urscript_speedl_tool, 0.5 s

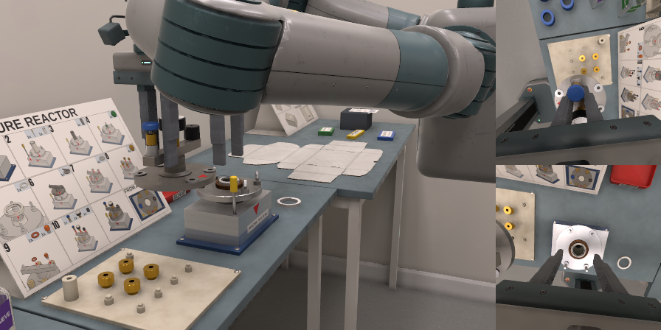R -44 246 976, 0 100 0, 41 0 91, 70. L -141 197 762, 0 100 0, -91 0 41, 22. Base. Camera 414, 0 27 96, 100 2 0

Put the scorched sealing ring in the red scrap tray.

speedl(in_tool([0.000, 0.001, 0.080, 0.00, 0.00, 0.00]), a=5) # right
rq_move(116) # right
speedl(in_tool([0.000, 0.000, 0.000, 0.00, 0.00, 0.00]), a=5) # left
rq_move(254) # left
set_base([0.000, 0.000, 0.000])
